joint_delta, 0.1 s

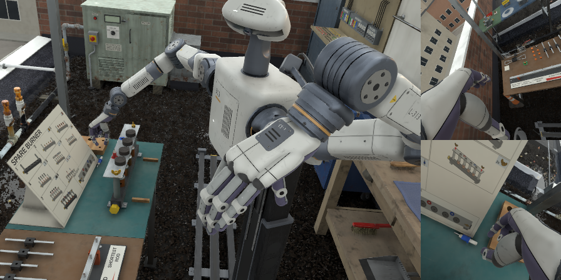R joints 4 84 -41 83 91 -24 23, 423 -574 929, -8 28 -96, 90 -39 -19, 12, tips 15 28 124, 15 66 126, 6 43 74, -10 40 66, -21 39 59. L joints 39 125 -13 93 125 -80 -5, 348 534 1495, 0 0 -100, -100 0 0, 96, tips 15 12 123, 21 -106 124, 4 -106 125, -13 -107 122, -28 -104 102. Torso joints 876. Base. Camera 568 869 1832, -36 -78 -52, -93 36 10

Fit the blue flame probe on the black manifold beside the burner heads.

R515471488515280475740501t500500500i500500500m500500500r500500500l500500500 B500500500
